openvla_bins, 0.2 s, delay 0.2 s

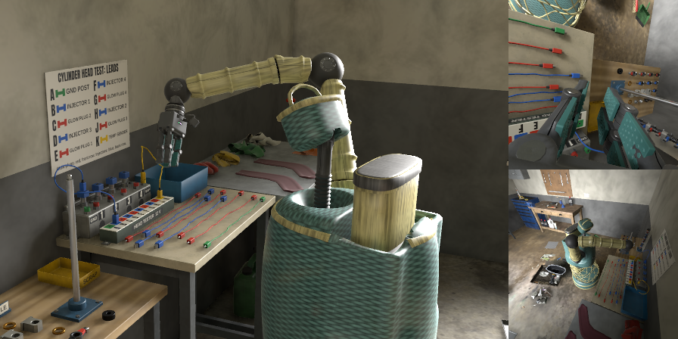R -268 -31 1933, -10 95 -29, -49 -30 -82, 25. Base. Camera 1561, 2 -96 -27

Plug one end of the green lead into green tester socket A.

146 145 125 104 160 122 146 128 128 128
